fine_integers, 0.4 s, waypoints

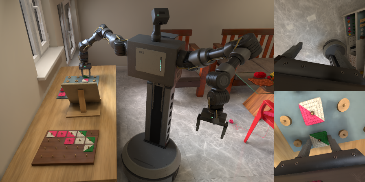R -56 -739 31, 0 0 -100, 54 -84 0, 55. L 447 481 229, 0 0 -100, 0 -100 0, 110. Base. Camera 1340 531 947, -76 -40 -51, -47 88 1
-5636,-73891,3081,-30171,-8755,46,5479,44651,48116,22945,31414,3,-2,11000,0,0,0

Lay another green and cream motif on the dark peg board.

-4565,-73705,5762,-30177,-8758,56,3978,44661,48116,22941,31413,2,-2,11000,-14,-4,2
